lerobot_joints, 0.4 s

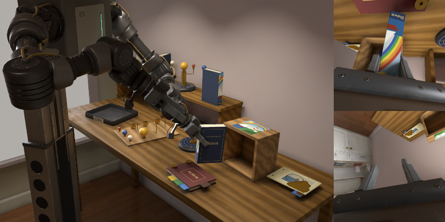R joints 66 57 -68 130 -58 -43 122, 553 -254 415, 72 26 -64, -33 94 1, 57. L joints 38 17 -75 88 -12 -91 109, 552 132 151, 57 33 -75, -49 87 1, 35. Torso joints 929. Base. Camera 808 -1198 788, -28 89 -35, 95 30 0
{"right_j1.pos": 66.1, "right_j2.pos": 57.2, "right_j3.pos": -67.6, "right_j4.pos": 129.9, "right_j5.pos": -58.3, "right_j6.pos": -43.3, "right_j7.pos": 122.2, "right_grip.pos": 52, "left_j1.pos": 37.9, "left_j2.pos": 16.6, "left_j3.pos": -75.0, "left_j4.pos": 88.1, "left_j5.pos": -11.6, "left_j6.pos": -90.9, "left_j7.pos": 109.3, "left_grip.pos": 32, "t1.pos": 929.1, "forward.pos": 0.0, "left.pos": 0.0, "turn_left.pos": 0.0}

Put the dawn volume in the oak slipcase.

{"right_j1.pos": 66.2, "right_j2.pos": 57.2, "right_j3.pos": -67.8, "right_j4.pos": 130.4, "right_j5.pos": -58.9, "right_j6.pos": -44.4, "right_j7.pos": 123.3, "right_grip.pos": 52, "left_j1.pos": 41.1, "left_j2.pos": 7.6, "left_j3.pos": -81.2, "left_j4.pos": 72.8, "left_j5.pos": -3.5, "left_j6.pos": -100.0, "left_j7.pos": 120.3, "left_grip.pos": 23, "t1.pos": 929.4, "forward.pos": 0.0, "left.pos": 0.0, "turn_left.pos": 0.0}
